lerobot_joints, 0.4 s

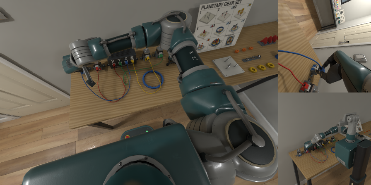R joints 89 13 -96 104 49 -49 5, 512 200 154, 57 0 -82, 0 100 0, 4, tips 15 32 124, 16 57 126, 7 45 62, -10 43 56, -22 42 51. Torso joints 662. Base. Camera 112 -18 561, 40 -11 -91, -27 -96 0
{"j1.pos": 89.3, "j2.pos": 12.8, "j3.pos": -95.9, "j4.pos": 103.7, "j5.pos": 49.5, "j6.pos": -49.3, "j7.pos": 5.5, "grip.pos": 4, "thumb_x.pos": 15.3, "thumb_y.pos": 32.0, "thumb_z.pos": 124.1, "index_x.pos": 15.9, "index_y.pos": 57.1, "index_z.pos": 125.7, "middle_x.pos": 6.7, "middle_y.pos": 45.0, "middle_z.pos": 62.4, "ring_x.pos": -10.1, "ring_y.pos": 43.1, "ring_z.pos": 56.2, "little_x.pos": -22.0, "little_y.pos": 41.9, "little_z.pos": 50.8, "t1.pos": 661.9, "forward.pos": 0.0, "left.pos": 0.0, "turn_left.pos": 0.0}

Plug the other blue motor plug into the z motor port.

{"j1.pos": 84.9, "j2.pos": 3.0, "j3.pos": -98.6, "j4.pos": 86.3, "j5.pos": 49.0, "j6.pos": -42.2, "j7.pos": 0.9, "grip.pos": 0, "thumb_x.pos": 17.7, "thumb_y.pos": 50.1, "thumb_z.pos": 118.1, "index_x.pos": 19.3, "index_y.pos": 38.8, "index_z.pos": 118.4, "middle_x.pos": 6.7, "middle_y.pos": 45.0, "middle_z.pos": 62.7, "ring_x.pos": -10.2, "ring_y.pos": 43.2, "ring_z.pos": 56.1, "little_x.pos": -21.8, "little_y.pos": 41.9, "little_z.pos": 50.7, "t1.pos": 662.2, "forward.pos": 0.0, "left.pos": -0.1, "turn_left.pos": 0.0}
